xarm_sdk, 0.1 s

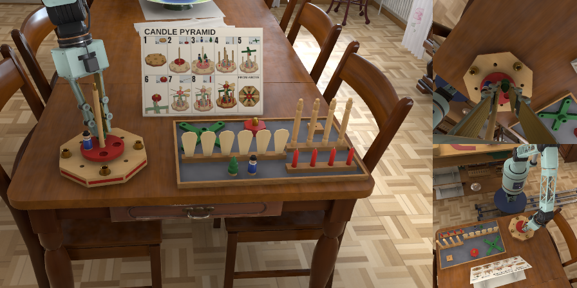R 736 -152 855, -20 -17 -96, 65 -76 0, 23. Base. Camera -358 -345 1544, 82 -11 -57, -11 -99 4
arm.set_servo_cartesian([736.2, -152.3, 855.3, 179.8, 15.5, 40.2])
arm.set_gripper_position(112)
base.move(0.0, 0.0, 0.0)

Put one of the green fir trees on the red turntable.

arm.set_servo_cartesian([736.2, -152.3, 854.3, 179.8, 15.4, 40.2])
arm.set_gripper_position(200)
